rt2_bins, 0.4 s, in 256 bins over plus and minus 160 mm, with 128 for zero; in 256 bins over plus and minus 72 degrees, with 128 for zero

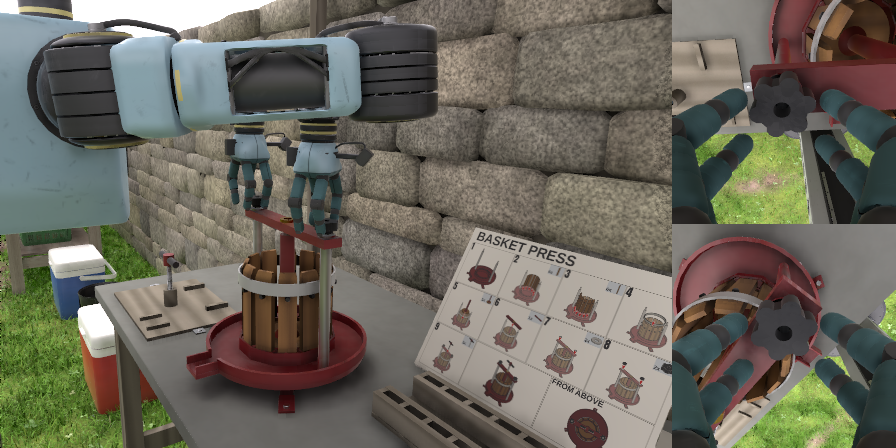R 415 -80 308, 0 0 -100, -80 -60 0, 47, tips 19 -31 131, 19 32 131, -19 31 131, -19 -31 131. L 408 162 308, 0 0 -100, -6 -100 0, 47, tips 18 31 131, 19 -32 131, -19 -31 131, -19 32 131. Base. Camera -33 -768 493, 56 80 -22, 82 -57 3

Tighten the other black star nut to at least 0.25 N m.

0 125 116 127 128 128 215 149 128 128 128 128 128 128 128 128 128 128 128 128 135 119 128 128 128 214 147 128 128 128 128 128 128 128 128 128 128 128 128 128 128 128
